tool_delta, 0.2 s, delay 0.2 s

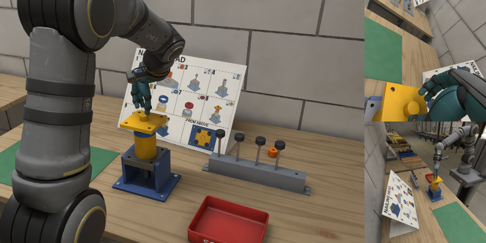R -96 367 763, 0 100 0, -49 0 87, 33, tips 13 17 105, 20 62 105, 5 62 105. Base. Camera 605, 0 47 88, 100 0 0

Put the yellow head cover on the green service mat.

R499501523500500500485t500508500i500491500m501491500
